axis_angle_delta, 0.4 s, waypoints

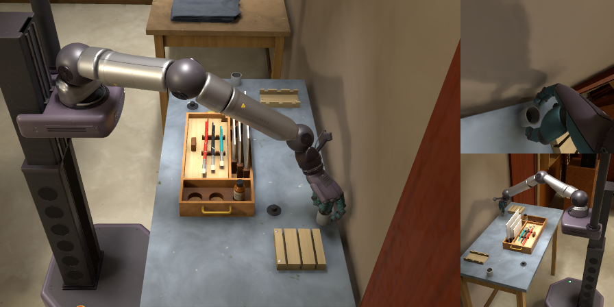R 762 -238 57, 0 0 -100, 70 -71 0, 53, tips 15 13 124, 23 81 126, 7 81 125, -10 40 66, -22 39 59. Base. Camera 446 -1165 1108, 3 74 -67, 100 -2 2

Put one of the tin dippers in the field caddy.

position: 0.0 0.0 -1.1; rotation: -0.69 0.11 0.71 0.7; gripper: 4.0; thumb: 0.0 0.5 0.0; index: 0.0 -0.7 0.0; middle: 0.0 -0.7 0.0; ring: 0.0 0.0 0.1; little: 0.0 0.0 0.0
base: 0.0 0.0 0.0
